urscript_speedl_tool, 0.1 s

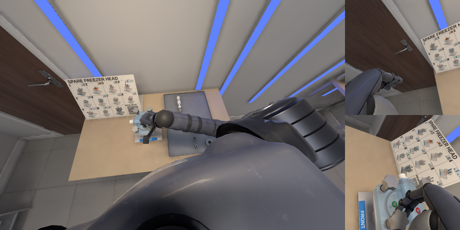R -126 597 236, 0 100 0, -84 0 54, 23, tips 12 27 124, 24 66 125, 6 65 124, -10 43 56, -22 42 51. L -569 254 39, 0 100 0, 48 0 -88, 96, tips 15 12 123, 21 -106 124, 4 -106 125, -13 -107 122, -28 -104 102. Base. Head -29 62. Camera 791, 0 89 46, 100 0 0

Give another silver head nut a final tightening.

speedl(in_tool([-0.005, -0.002, 0.002, 0.01, 0.01, 1.47]), a=5) # right
rq_move(234) # right
set_thumb([0.000, 0.000, 0.000]) # right
set_index([0.000, 0.000, 0.000]) # right
set_middle([0.000, 0.000, 0.000]) # right
set_ring([0.000, 0.000, 0.000]) # right
set_little([0.000, 0.000, 0.000]) # right
speedl(in_tool([0.000, 0.000, 0.000, 0.00, 0.00, 0.00]), a=5) # left
rq_move(0) # left
set_thumb([0.000, 0.000, 0.000]) # left
set_index([0.000, 0.000, 0.000]) # left
set_middle([0.000, 0.000, 0.000]) # left
set_ring([0.000, 0.000, 0.000]) # left
set_little([0.000, 0.000, 0.000]) # left
set_base([0.000, 0.000, 0.00])
set_head([0.00, 0.00])
